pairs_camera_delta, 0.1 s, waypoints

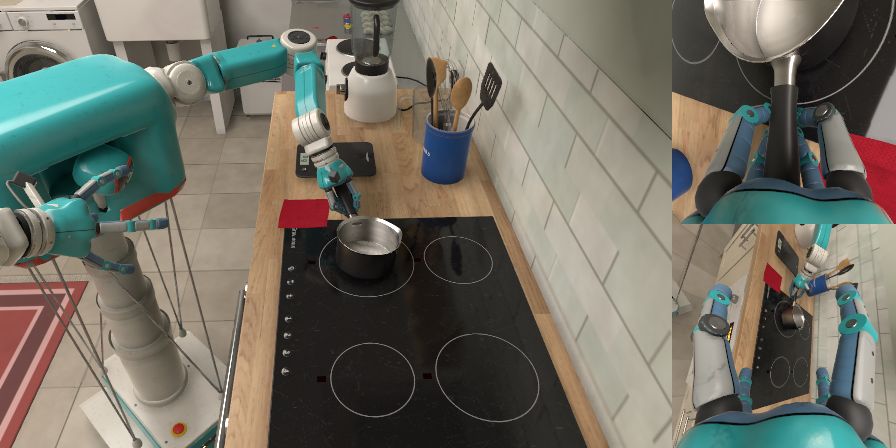R -310 -5 752, 46 -11 88, 89 6 -46, 126, tips 0 -73 123, 72 0 123, 0 72 123, -72 0 123. L 35 -29 1197, 42 87 25, -59 47 -66, 1, tips 0 9 118, 8 0 118, 0 -6 123, -2 0 122. Camera 801, -1 -76 -65

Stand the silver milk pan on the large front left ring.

R: position x=+0 y=+0 z=+0 rotation rx=-0.1 ry=+0.1 rz=+0.0 | L: position x=+1 y=+1 z=+0 rotation rx=-0.6 ry=+0.1 rz=-0.1 grip=-1 thumb thumb_x=-1 thumb_y=-14 thumb_z=-9 index index_x=-22 index_y=-7 index_z=-17 middle middle_x=-2 middle_y=+40 middle_z=-42 ring ring_x=+33 ring_y=+0 ring_z=-32
